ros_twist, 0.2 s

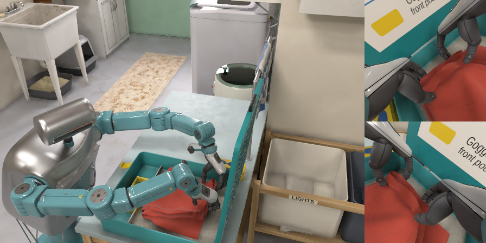R 740 8 860, -25 20 -95, 95 22 -21, 43, tips 15 18 124, 21 76 125, 4 76 125. L 738 121 858, -25 -20 -95, -96 20 21, 43, tips 15 -18 125, 21 -75 125, 4 -76 125. Base. Camera 1000 -873 1893, -29 77 -57, 94 33 -4

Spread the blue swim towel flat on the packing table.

right_twist: {linear: {x: 0.000, y: -0.009, z: 0.102}, angular: {x: -0.02, y: -0.20, z: -0.04}}
right_gripper: {position: 0.043}
right_thumb: {thumb_x: 0.000, thumb_y: 0.000, thumb_z: 0.000}
right_index: {index_x: 0.000, index_y: 0.000, index_z: 0.000}
right_middle: {middle_x: 0.000, middle_y: 0.000, middle_z: 0.000}
left_twist: {linear: {x: 0.002, y: 0.002, z: 0.101}, angular: {x: -0.01, y: -0.22, z: 0.00}}
left_gripper: {position: 0.043}
left_thumb: {thumb_x: 0.000, thumb_y: 0.000, thumb_z: 0.000}
left_index: {index_x: 0.000, index_y: 0.000, index_z: 0.000}
left_middle: {middle_x: 0.000, middle_y: 0.000, middle_z: 0.000}
cmd_vel: {linear: {x: 0.000, y: 0.000}, angular: {z: 0.00}}
